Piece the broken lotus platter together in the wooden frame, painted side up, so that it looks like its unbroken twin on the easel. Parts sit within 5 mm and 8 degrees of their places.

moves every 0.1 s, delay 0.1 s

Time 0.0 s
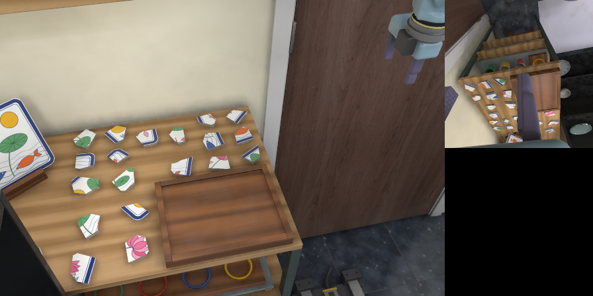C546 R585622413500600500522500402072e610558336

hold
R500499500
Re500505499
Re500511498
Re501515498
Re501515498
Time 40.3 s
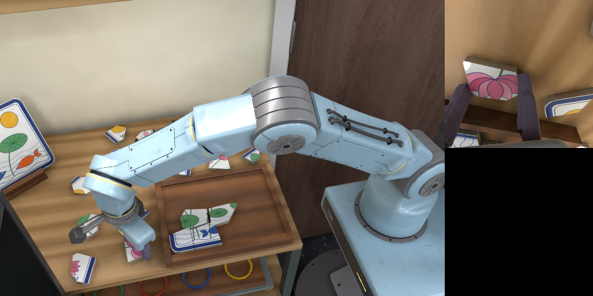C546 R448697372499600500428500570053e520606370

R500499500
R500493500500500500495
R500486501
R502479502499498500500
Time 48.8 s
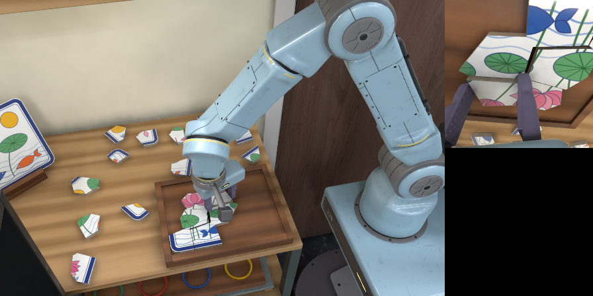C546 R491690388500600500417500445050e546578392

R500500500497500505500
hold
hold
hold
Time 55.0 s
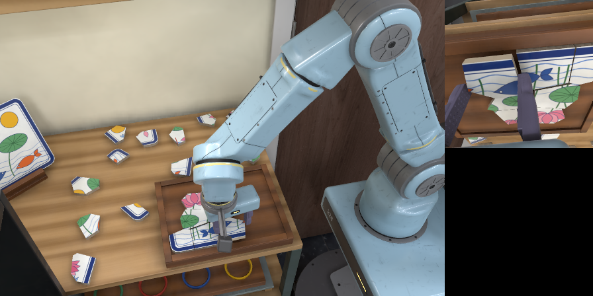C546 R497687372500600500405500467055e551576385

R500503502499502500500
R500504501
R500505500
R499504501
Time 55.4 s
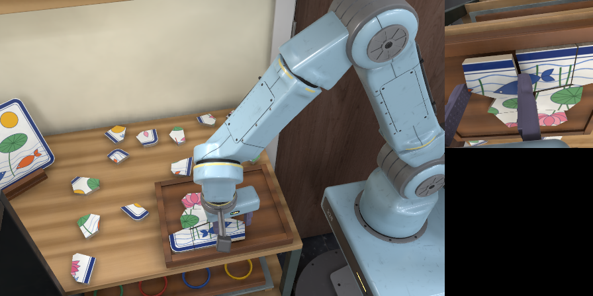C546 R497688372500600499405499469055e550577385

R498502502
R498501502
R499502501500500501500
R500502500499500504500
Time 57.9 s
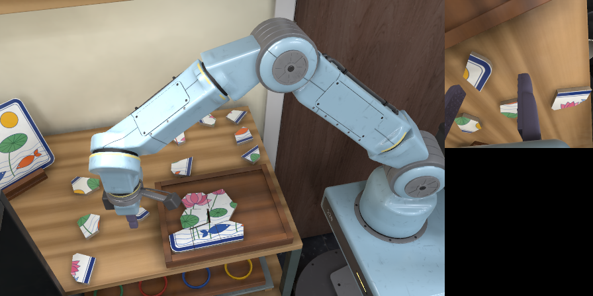C546 R450685375501600497512497401062e522597397

R457505501501462501500e471540499
R463510500501467501500
R471516500501474501500
R483516499501485501500
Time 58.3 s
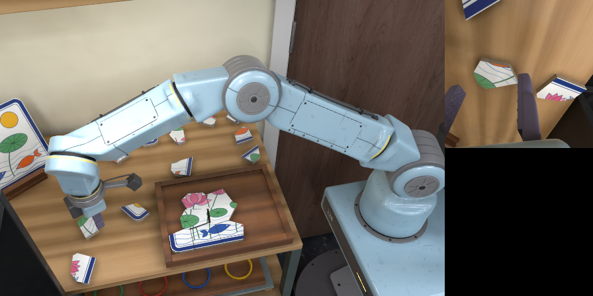C546 R432688376501600499561499421062e509615398

R494512499500494501500
R499507499
hold
hold
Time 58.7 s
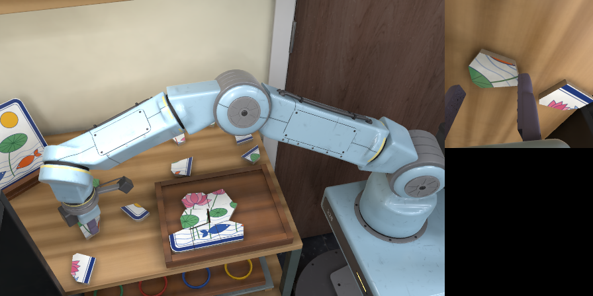C546 R429693376500600500568500427062e506622397

hold
R500504500
R500508500
R500509500
R500507500
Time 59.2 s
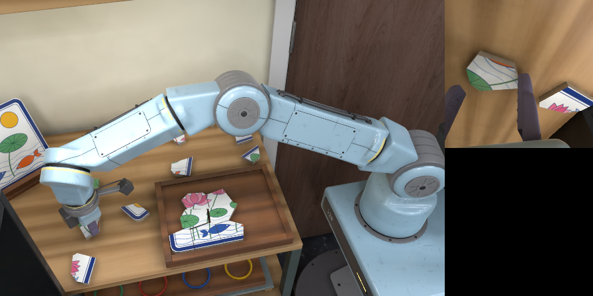C546 R429694376500600500568500427062e505623397

R500505500
R500502500500500500488
hold
hold
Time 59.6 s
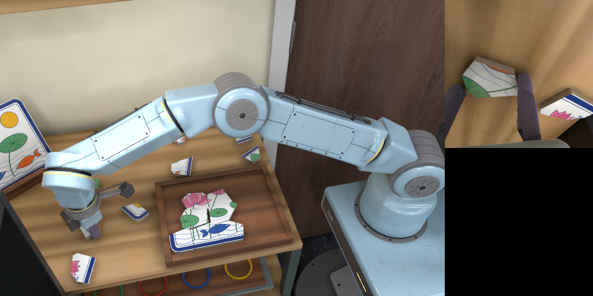C546 R429697376500600500568500427062e505623397

hold
R500499500
R500493500
R501486500500500500495
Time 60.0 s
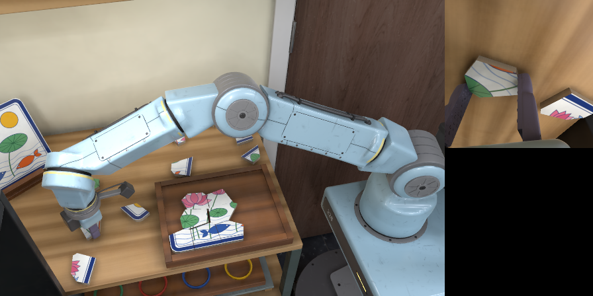C546 R429696376500600500568500427054e505623397

R504479500500501500500
R508475501500503500500
R520478501500508500500
R533485502500513500500
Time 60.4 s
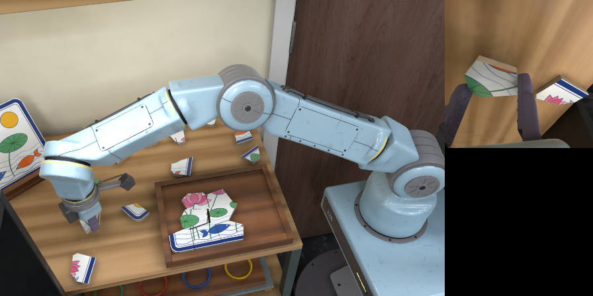C546 R431688376500600500566500425054e508618397

R545492502500517500500
R551497502500519500500
R554500503500521500500e533461506
R558500503500522499500e536463504
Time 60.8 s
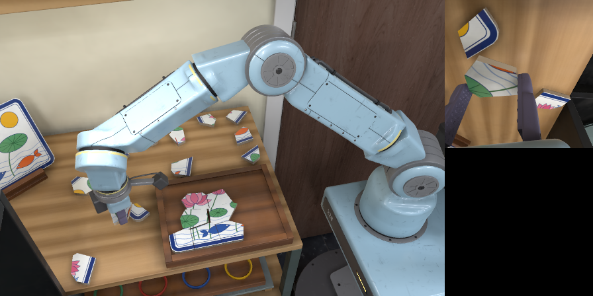C546 R449684376499600499547500412054e520600400

R561499503500523499500e538465500
R561499503501523499500
R560500503501523499500
R561500503500523500500
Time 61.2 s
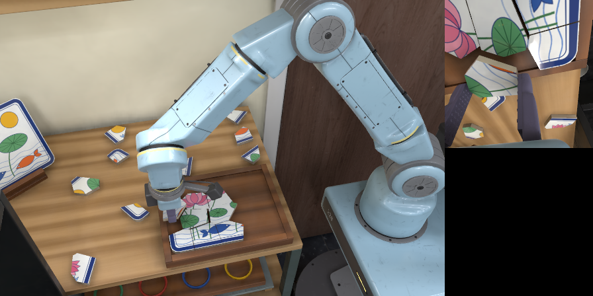C546 R475684378500600500513500401054e537584400

R557502503500522500500
R551504502500520499500
R538506501500515499500
R525506501500509500500
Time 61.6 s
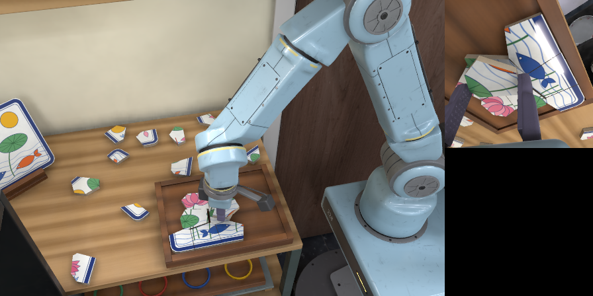C546 R500685379500600500480500402054e553574397

R512505501500505500500
R504502500
hold
hold
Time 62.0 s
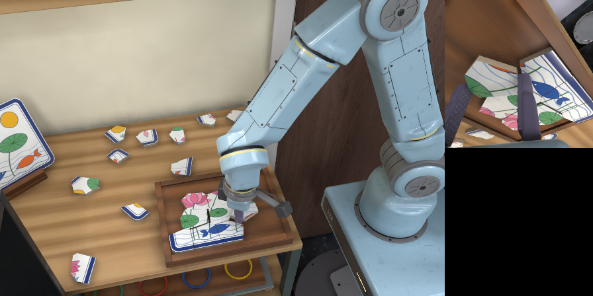C546 R507687379500600500471500404054e556573396

R499501500500500499500
R499503501500501499500
R499506501
R500507500
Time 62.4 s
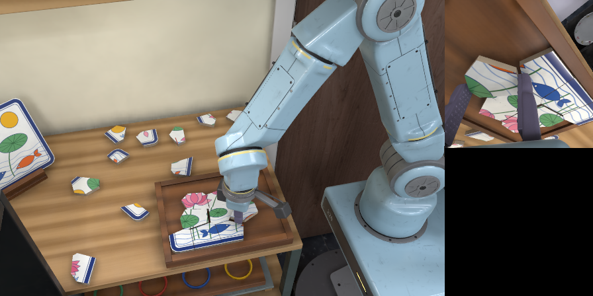C546 R507688379500600500470500405054e555573396

R499505499
R498502499499500500500
R498501499496500501500
R499501500494500502500
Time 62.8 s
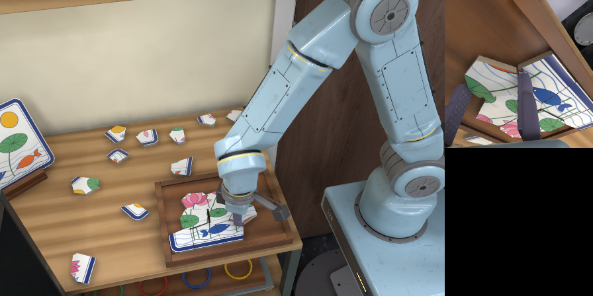C546 R506690379500600498470498405054e553574396

R500500500495500502500
hold
hold
hold
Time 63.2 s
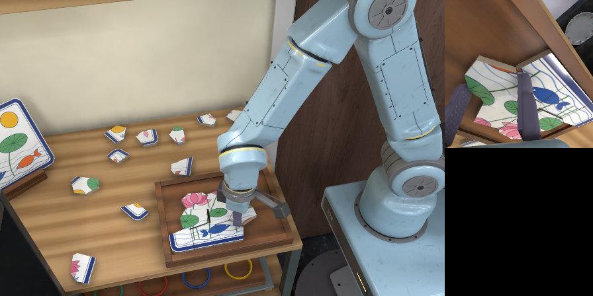C546 R506690379498600493470492405054e553574399

R499500501500500500510
R499500501500500500503
R500499500
R500496499
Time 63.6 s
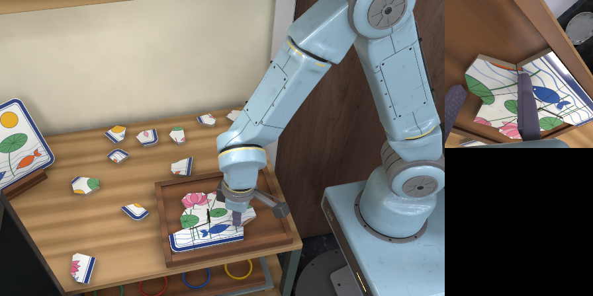C546 R506690379498600493470492405058e553574399

R498494502500502500488
R495492508500504500500
R489491518501508500500
R481492530502512501500
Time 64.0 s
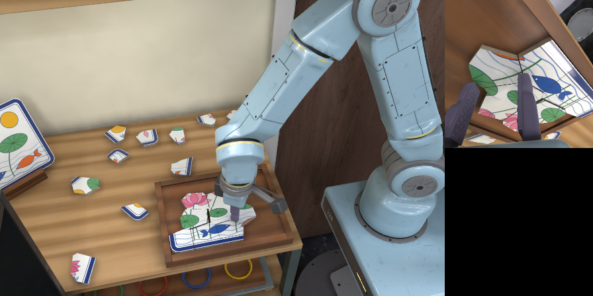C546 R504687381498600493466493406045e555573400

R475494540502516501500
R471497548502520502500
R469500550503522502500
R469501551503522501500e482510515
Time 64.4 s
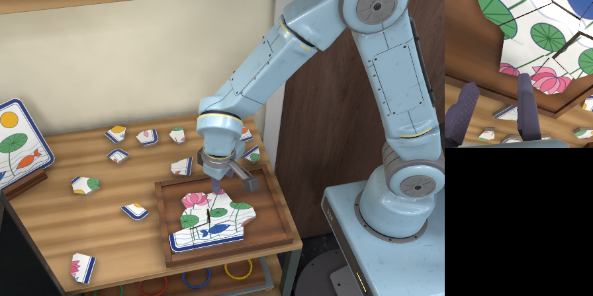C546 R493685400494600497443494418045e553574404

R468500551503522501500
R468500552503522501500
R469500550503521500500
R469500550503521500500
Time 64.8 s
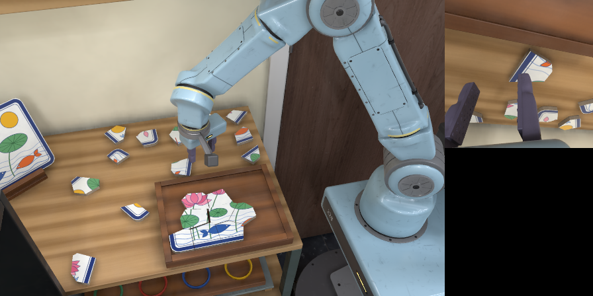C546 R480685422494600503419497441045e544579410

R469502550503521500500
R471504548503520500500
R475508542503518500500
R480513532503514500500
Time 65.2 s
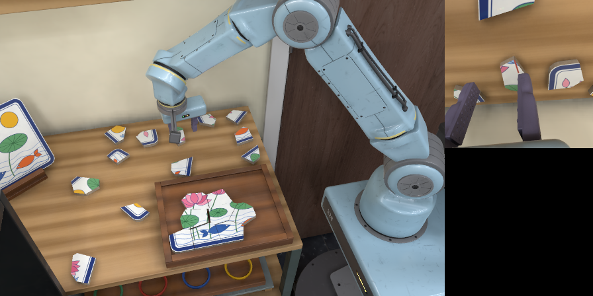C546 R467686444496600509405499469045e534588416

R487516519502508500500
R494514509501504500500
R499508502
R500503499
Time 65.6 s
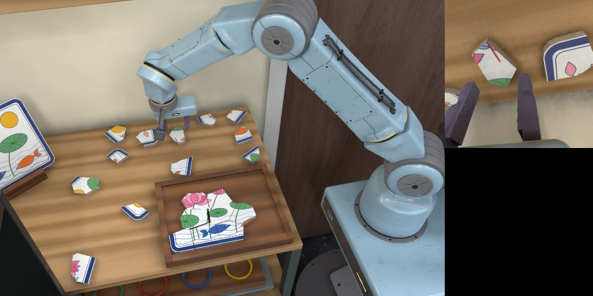C546 R462692451498599512402500480045e526596419

hold
hold
R500500500
R500502500
R500507500499500501500
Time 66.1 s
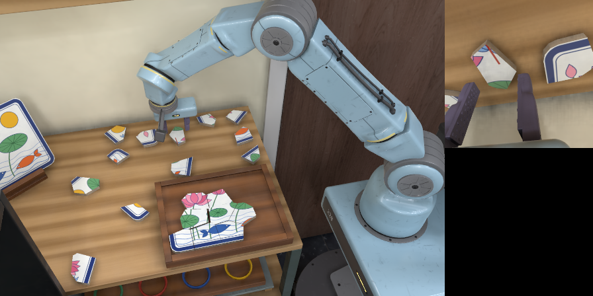C546 R462693451498599512402500480045e525597419

R500509500
R500508500
R500505499
R500502500
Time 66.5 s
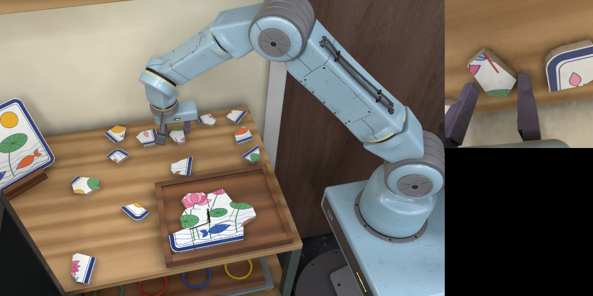C546 R462696451497599511402499480045e525598419

R500501500500500500489
hold
R500500500
hold
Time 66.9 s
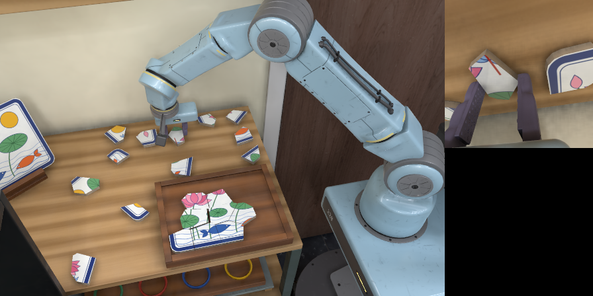C546 R462697451497599511402499480038e524598419

R500496500
R500489500500500500495
R501481500500498500500
R502476498500496500500e512488501
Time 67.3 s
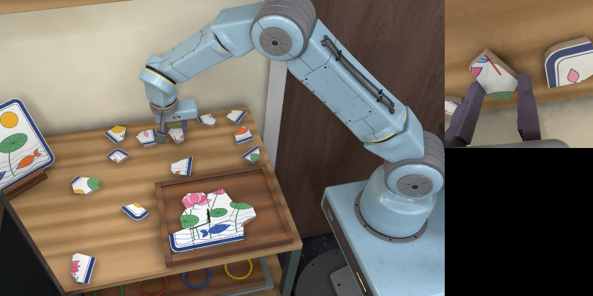C546 R462693451497599511402499480038e525597419

R505476494500488500500
R511482490500478500500
R516490484500468500500
R520496480500460500500
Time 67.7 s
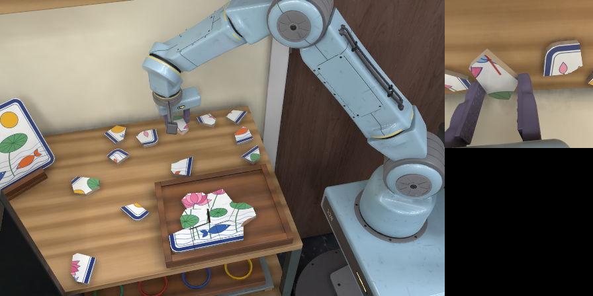C546 R465684447494599510410499456038e532591419

R522499478500455500500
R523500478500454500500
R522500477500454499500
R522500477500454499500
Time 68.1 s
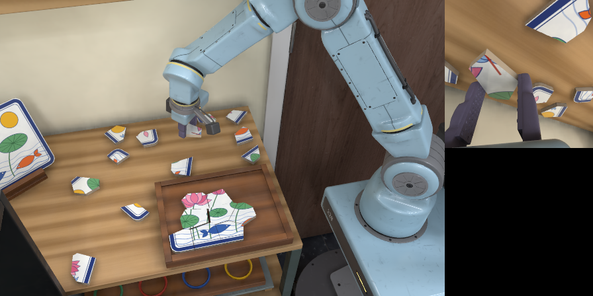C546 R475684438489599504458499409038e542583422

R522500477500454500500
R523500478500453500500
R523500477500453500500e518495513
R522500477499453500500
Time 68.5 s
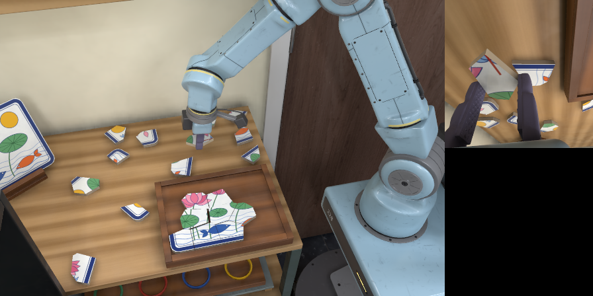C546 R485684428489599497526500404038e550579425

R523499478499453500500
R523500478500454500500
R522500477500454500500
R522500477500453500500
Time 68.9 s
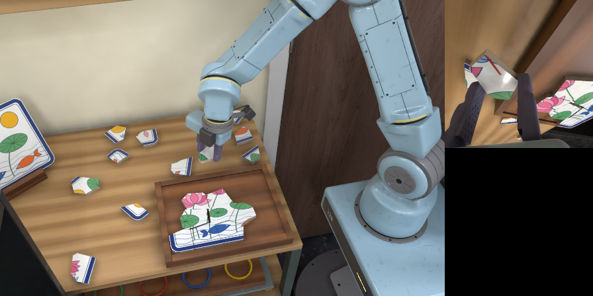C546 R495684418493599491583500444038e557578430

R522500478499454500500
R522500477499454500500
R522501478500455500500e503502509
R520504481500460500500e499503508
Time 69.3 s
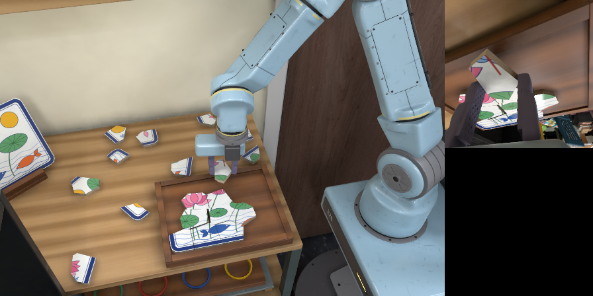C546 R504684407501599488599500511038e560577432

R515506485499468500500
R510506489499479500500
R506505495500489500500
R502502498500496500500
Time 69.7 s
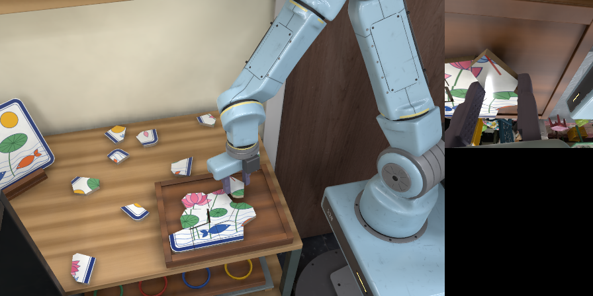C546 R510686402506599489586501551038e559579435

hold
R499500500500500500500
hold
R500501500
